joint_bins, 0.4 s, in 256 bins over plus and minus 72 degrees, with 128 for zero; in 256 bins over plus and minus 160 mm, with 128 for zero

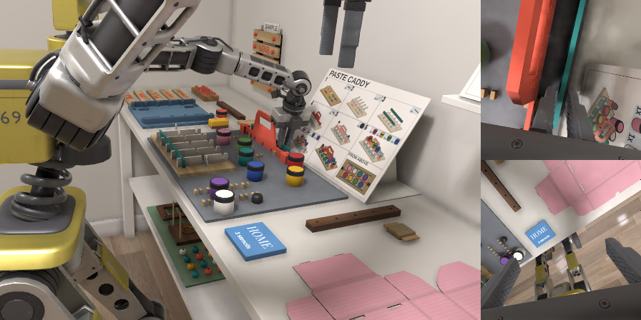R joints 147 33 -121 83 -46 102 -128, 420 -200 407, 0 0 -100, -19 -98 0, 110. L joints 88 32 -113 39 -86 78 109, 579 414 41, -5 25 -97, 98 18 0, 15. Torso joints 379. Base. Camera 131 -798 487, 23 90 -37, 97 -23 6

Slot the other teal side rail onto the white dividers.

128 128 128 128 128 128 128 255 127 127 128 126 128 127 128 35 128 128 128 128
